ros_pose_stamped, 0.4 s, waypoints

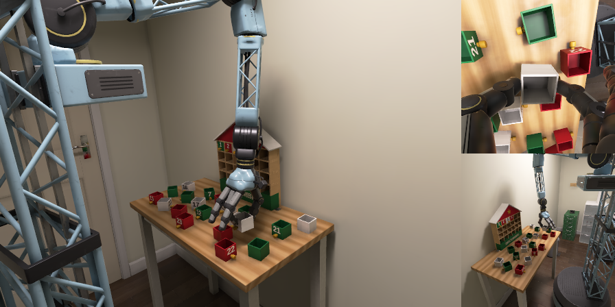R 445 -196 103, -12 4 -99, -92 36 13, 48, tips 0 -37 176, 30 103 172, 0 34 178, -30 107 170. Camera -294 -697 562, 78 57 -25, 57 -82 -7
pose: {position: {x: 0.4446, y: -0.1963, z: 0.1035}, orientation: {x: 0.561, y: -0.825, z: -0.051, w: 0.041}}
gripper: {position: 0.0480}
thumb: {thumb_x: 0.0000, thumb_y: -0.0368, thumb_z: 0.1757}
index: {index_x: 0.0303, index_y: 0.1031, index_z: 0.1722}
middle: {middle_x: 0.0000, middle_y: 0.0344, middle_z: 0.1777}
ring: {ring_x: -0.0303, ring_y: 0.1066, ring_z: 0.1703}

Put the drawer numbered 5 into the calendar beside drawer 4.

pose: {position: {x: 0.4309, y: -0.1093, z: 0.1222}, orientation: {x: 0.590, y: -0.804, z: -0.055, w: 0.046}}
gripper: {position: 0.0331}
thumb: {thumb_x: 0.0000, thumb_y: -0.0311, thumb_z: 0.1747}
index: {index_x: 0.0303, index_y: 0.0946, index_z: 0.1764}
middle: {middle_x: 0.0000, middle_y: 0.0260, middle_z: 0.1759}
ring: {ring_x: -0.0303, ring_y: 0.0986, ring_z: 0.1753}
